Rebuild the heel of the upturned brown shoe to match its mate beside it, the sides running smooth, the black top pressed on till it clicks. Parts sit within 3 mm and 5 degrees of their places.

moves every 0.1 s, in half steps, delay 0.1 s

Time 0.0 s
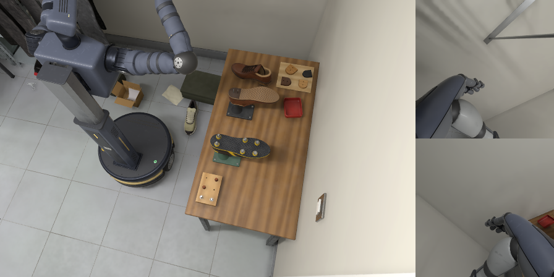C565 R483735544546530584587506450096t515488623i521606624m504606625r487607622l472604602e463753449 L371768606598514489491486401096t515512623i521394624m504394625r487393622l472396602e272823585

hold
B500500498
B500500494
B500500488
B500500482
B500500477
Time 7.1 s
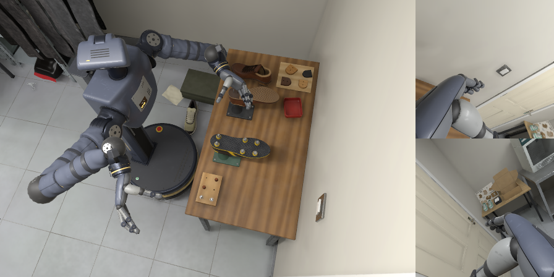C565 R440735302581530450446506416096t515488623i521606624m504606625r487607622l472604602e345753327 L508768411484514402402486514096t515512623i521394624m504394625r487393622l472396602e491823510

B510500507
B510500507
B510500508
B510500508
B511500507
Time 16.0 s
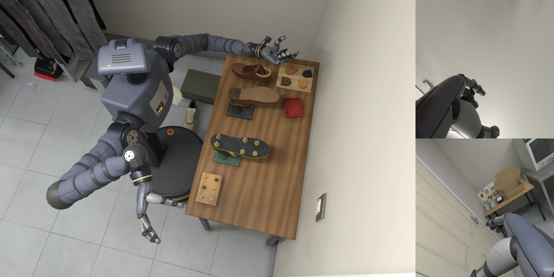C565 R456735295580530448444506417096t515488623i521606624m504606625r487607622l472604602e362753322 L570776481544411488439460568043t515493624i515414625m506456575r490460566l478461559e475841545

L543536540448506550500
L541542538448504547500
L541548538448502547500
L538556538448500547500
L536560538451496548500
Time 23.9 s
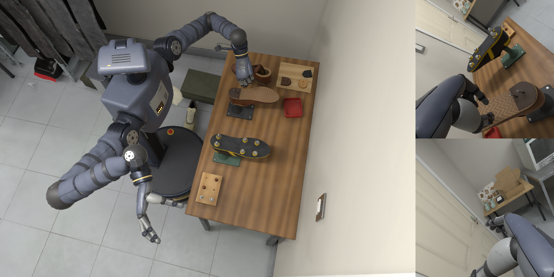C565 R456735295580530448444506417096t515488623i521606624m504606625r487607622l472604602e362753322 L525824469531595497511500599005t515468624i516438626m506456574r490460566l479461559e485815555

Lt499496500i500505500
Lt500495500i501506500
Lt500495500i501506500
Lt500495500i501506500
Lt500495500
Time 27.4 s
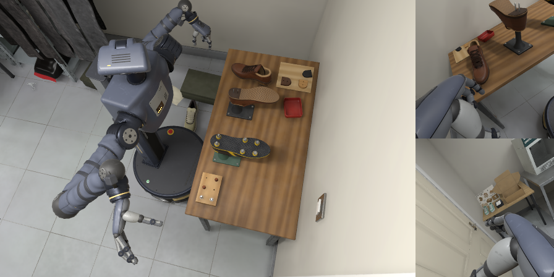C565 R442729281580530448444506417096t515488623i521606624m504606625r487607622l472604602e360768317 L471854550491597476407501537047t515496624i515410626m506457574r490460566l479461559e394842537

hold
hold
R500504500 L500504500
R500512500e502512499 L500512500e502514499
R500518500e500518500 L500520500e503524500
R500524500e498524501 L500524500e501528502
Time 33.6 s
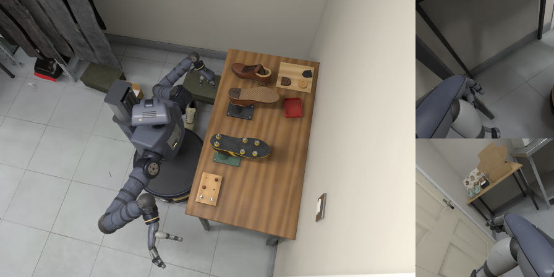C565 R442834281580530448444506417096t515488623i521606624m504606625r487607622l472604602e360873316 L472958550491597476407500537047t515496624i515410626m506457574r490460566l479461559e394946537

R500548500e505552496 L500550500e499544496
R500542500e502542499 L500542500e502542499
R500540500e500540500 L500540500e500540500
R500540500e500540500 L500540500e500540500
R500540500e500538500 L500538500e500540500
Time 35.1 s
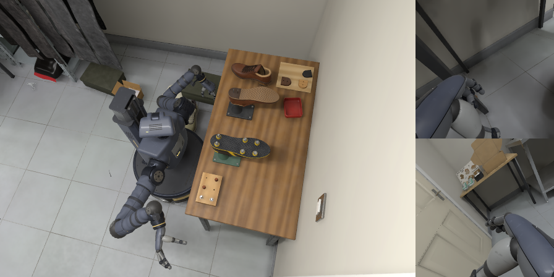C565 R442868281580530448444506417096t515488623i521606624m504606625r487607622l472604602e361909316 L471993550491597476407500537047t515496624i515410626m506457574r490460566l479461559e394980536

R500540500e500540500 L500540500e500540500
R502542499e500542500 L500542500e500540500
R500542500e500542500 L500540500e500540500
R500540500e500540500 L500538500e500540500
R500538500e500536500 L500538500e501540502
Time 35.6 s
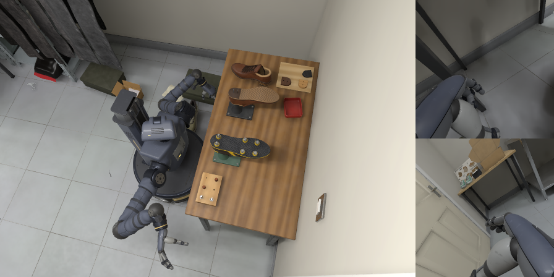C565 R442880281580530448444506417096t515488623i521606624m504606625r487607622l472604602e361920316 L471999550491597476407500537047t515496624i515410626m506457574r490460566l479461559e394991536

R500538500e500538500 L500540500e500540500
R500536500e498536501 L500538500e500538503
R500530500e495526507 L500530500e500538506
R501522502e494516508 L501520502e502528506
R498510501e497508503 L500512500e501514502
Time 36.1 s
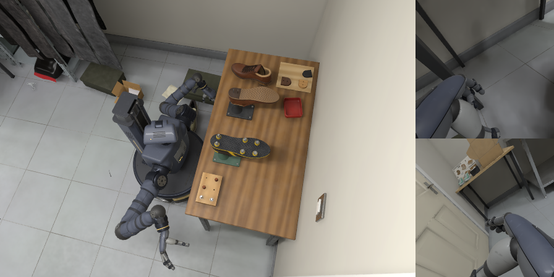C565 R442890281580530448444506417096t515488623i521606624m504606625r487607622l472604602e361930316 L472999550491597476407500537047t515496624i515410626m506457574r490460566l479461559e394999537

hold
R500502500
hold
hold
hold
L506500492
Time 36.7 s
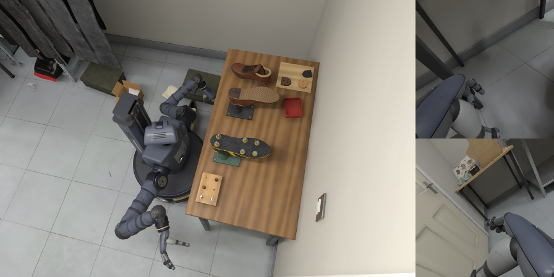C565 R442891281580529448444506417096t515488623i521606624m504606625r487607622l472604602e360931317 L472999550491597476407500537047t515496624i515410626m506457574r490460566l479461559e394999537

L511500480
L522498465
L532496451
L546496437
L559496425
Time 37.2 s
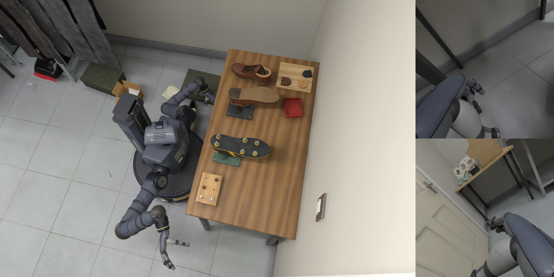C565 R442891281580530448444506417096t515488623i521606624m504606625r487607622l472604602e360931317 L476999542491597476407500537047t515496624i515410626m506457574r490460566l479461559e396999537

L575492419
L588492418
L599492425e599516538
L607494434502496499500e612510538
L611496448502482499500e609506528
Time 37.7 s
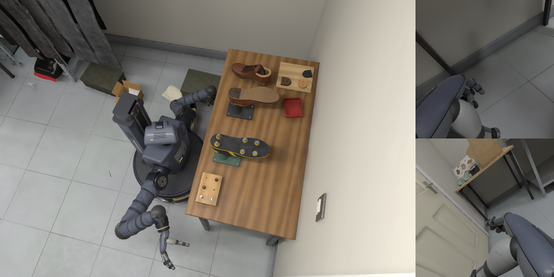C565 R442891281580530448444506417096t515488623i521606624m504606625r487607622l472604602e360931317 L498999521490597476407500537047t515496624i515410626m506457574r490460566l479461559e414999545

L613496460500466497500
L614500473500454497500
L612504485500448497500
L608508499502446499500
L606510509502442499500
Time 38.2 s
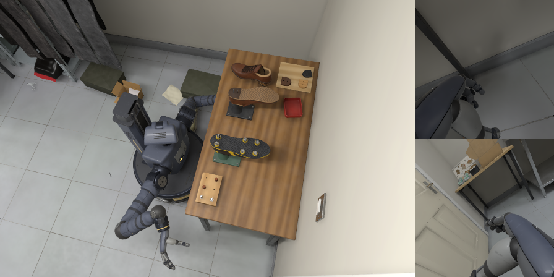C565 R442891281580530448444506417096t515488623i521606624m504606625r487607622l472604602e360931317 L529999511498597476400500506047t515496624i515410626m506457574r490460566l479461559e442999550

L599516520502440499500
L590522528502438499500
L581528536502436499500
L575534541502436499500
L565542547503436500500
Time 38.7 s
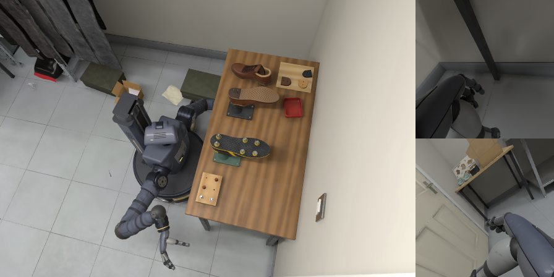C565 R442891281580530448444506417096t515488623i521606624m504606625r487607622l472604602e360931317 L555999517511597479412500452047t515496624i515410626m506457574r490460566l479461559e463999544

L554548554503436500500
L543556558501436502500
L530564562501436502500
L514574565501438502500
L498582565501440502500
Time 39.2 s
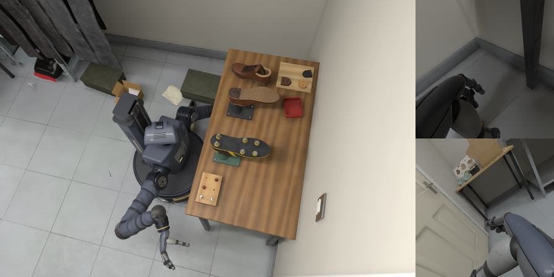C565 R442891281580530448444506417096t515488623i521606624m504606625r487607622l472604602e360931317 L569999532520597490454500411048t515496624i515410626m506457574r490460566l479461559e474999532

L483588565501444502500
L468594564501450502500
L453598559501456502500e478516493
L444596554501462502500
L441586545501474502500
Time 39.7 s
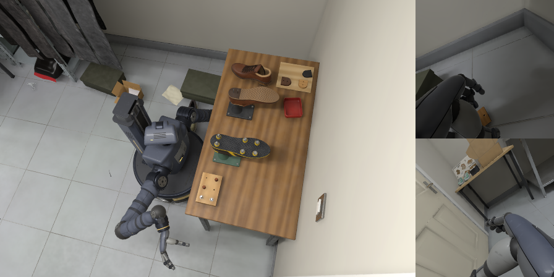C565 R442891281580530448444506417096t515488623i521606624m504606625r487607622l472604602e360931317 L564999550521598501502500400048t515496624i515410626m506457574r490460566l479461559e473999526

L444574536498482501500
L454556526
L466540519
L481520509
L494506502
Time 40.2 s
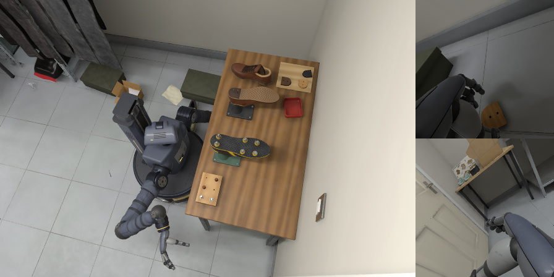C565 R442891281580530448444506417096t515488623i521606624m504606625r487607622l472604602e360931317 L550999559521598503516500401048t515496624i515410626m506457574r490460566l479461559e464999526

hold
hold
L500514497
L500530497
L499536496
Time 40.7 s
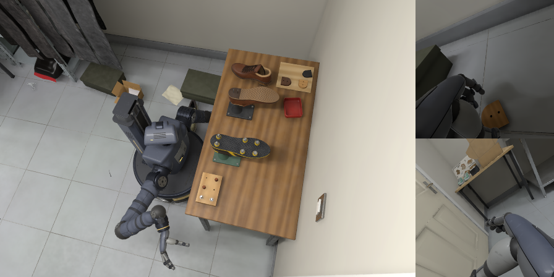C565 R442891281580530448444506417096t515488623i521606624m504606625r487607622l472604602e360931317 L550999559520598503516500401048t515496624i515410626m506457574r490460566l479461559e463999526

L500532497
L500528497
L500526497
L500520500
L500516500
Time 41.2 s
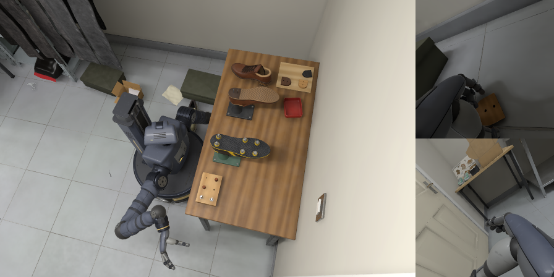C565 R442891281580530448444506417096t515488623i521606624m504606625r487607622l472604602e360931317 L550999558520598503516500401048t515496624i515410626m506457574r490460566l479461559e464999523

L500512500
L500508500
hold
L500502500
hold
Li500501500
Lt500494501i500503500
Li500504500
Lt500494500i500504500
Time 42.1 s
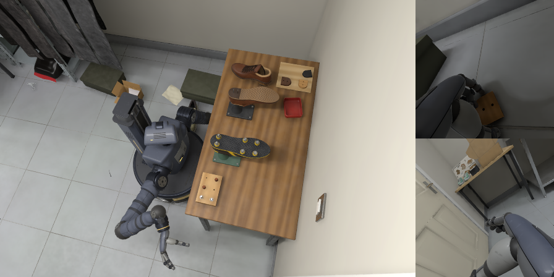C565 R442891281580530448444506417096t515488623i521606624m504606625r487607622l472604602e360931317 L550999558521598503516500401046t514495624i515411625m506457574r490460566l479461559e465999523

Lt501496500i501504500
Li500505500
Lt500496500
Li500505500
Li500505500
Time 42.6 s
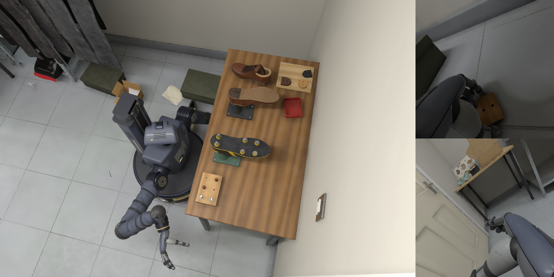C565 R442891281580530448444506417096t515488623i521606624m504606625r487607622l472604602e360931317 L550999558521598503516500401041t515493624i515416625m506457574r490460566l479461559e465999523

Lt500496500i500505500
Lt500496500i500505500
Lt500496500i500505500
Lt500495500i500505500
Lt500499500i500501500
Lt501495500i501505500m500500498r500500499l500500499
L500502500t501494500i501507499m500500497r500500497l500500497
L502498499t500493500m500500497
L503490497500502500500i500507499m500500497r500500497l501499497
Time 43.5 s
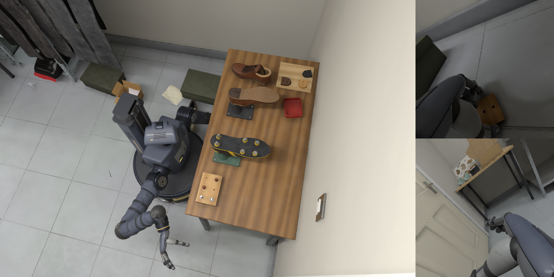C565 R442891281580530448444506417096t515488623i521606624m504606625r487607622l472604602e360931317 L550999559520598503516500401037t515490624i515420626m506456573r490460564l479461558e465999523

L505480490502508499500t500492500m500500497r500500497
L506472482502518499500m500500497l500499498
L507470468500526500500m500500497r500499498l500500498e476500518
L506470455500534500500
L504472438500542500500m500499498r499499498l500499499
